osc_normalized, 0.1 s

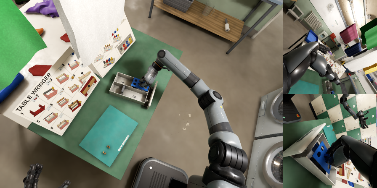R 471 -551 93, 49 15 -86, -8 99 13, 7, tips 17 32 123, 24 56 125, 6 56 124, -14 42 57. L 602 36 415, -2 -100 4, -99 2 11, 96, tips 17 13 122, 29 -106 124, 6 -107 125, -18 -107 121. Camera 415 -87 1000, 4 -40 -92, -93 -35 12

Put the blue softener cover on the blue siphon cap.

[-0.001, -0.006, -0.004, 0.007, -0.015, 0.000, 1.00, 0.000, 0.000, 0.000, 0.000, 0.000, 0.000, 0.000, 0.000, 0.000, 0.000, 0.000, 0.000, 0.000, 0.000, 0.000, 0.000, 0.000, 0.000, -1.00, 0.000, 0.000, 0.000, 0.000, 0.000, 0.000, 0.000, 0.000, 0.000, 0.000, 0.000, 0.000]
